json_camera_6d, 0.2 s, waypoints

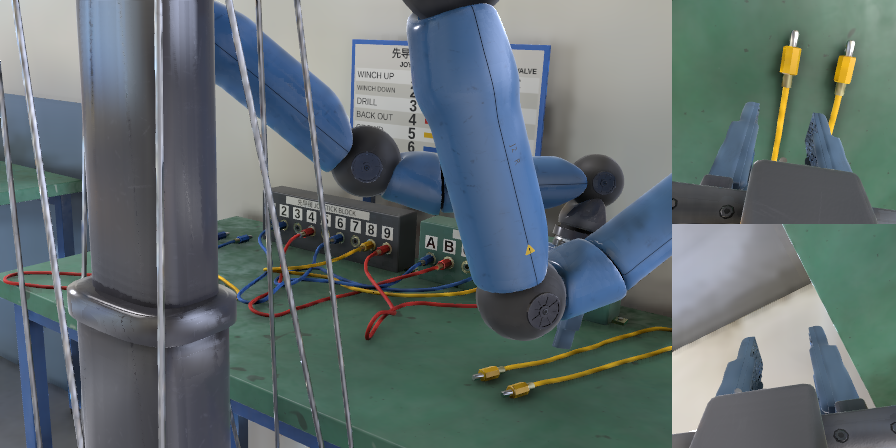R 515 138 949, 16 95 26, -53 -14 83, 40. L 304 155 1062, -25 96 12, -50 -23 83, 40. Base. Camera 495, 2 -97 -25
{"right": {"position": [0.515, 0.138, 0.949], "rotation": [-0.831, 0.271, -0.486, -0.534, -0.143, 0.833], "gripper": 0.040}, "left": {"position": [0.304, 0.155, 1.062], "rotation": [-0.831, -0.145, -0.537, -0.499, -0.233, 0.835], "gripper": 0.040}, "base": [0.000, 0.000, 0.000]}

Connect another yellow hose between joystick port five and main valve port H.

{"right": {"position": [0.515, 0.137, 0.950], "rotation": [-0.831, 0.271, -0.486, -0.534, -0.142, 0.833], "gripper": 0.040}, "left": {"position": [0.291, 0.168, 1.060], "rotation": [-0.829, -0.144, -0.541, -0.503, -0.232, 0.833], "gripper": 0.037}, "base": [0.000, 0.000, 0.000]}
